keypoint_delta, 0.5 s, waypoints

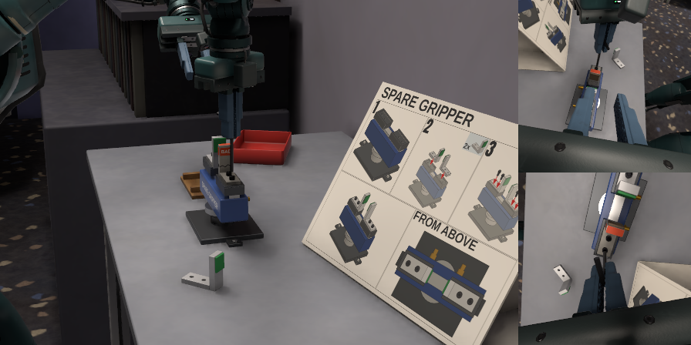R -45 343 1255, 0 100 0, 70 -1 71, 5. L -106 277 1406, 23 58 -78, -96 0 -27, 26. Base. Camera 541, 0 31 95, 100 0 0

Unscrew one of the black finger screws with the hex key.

R501506500503499503497499497 B500500500
